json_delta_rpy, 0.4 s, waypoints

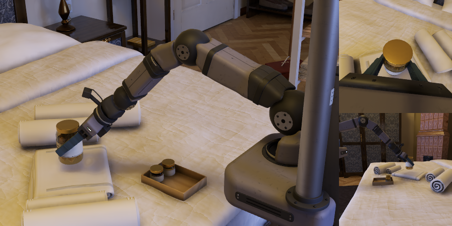R 761 97 183, 69 28 -67, 38 -93 0, 76. Camera -457 1081 1033, 57 -70 -44, -78 -63 -2

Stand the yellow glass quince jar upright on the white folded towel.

{"arm": {"position": {"x": -0.9, "y": -0.8, "z": -25.7}, "rotation": {"roll": 0.0, "pitch": -0.1, "yaw": 0.0}, "grip": 0.52}}
